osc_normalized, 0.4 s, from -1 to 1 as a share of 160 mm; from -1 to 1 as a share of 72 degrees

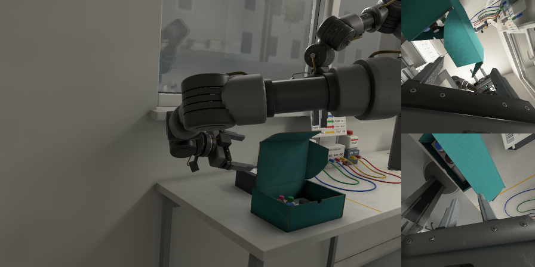R 441 -1 1101, -9 -9 -99, 90 -43 -4, 39. L 513 243 1008, -17 -97 -19, 71 -25 66, 97. Base. Camera -233 972 1248, 79 -59 -18, -59 -80 7

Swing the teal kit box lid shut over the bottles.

[0.014, -0.192, -0.052, -0.006, 0.210, -0.384, -0.27, 0.000, 0.000, 0.000, 0.000, 0.000, 0.000, -0.76, 0.000, 0.000, 0.000]
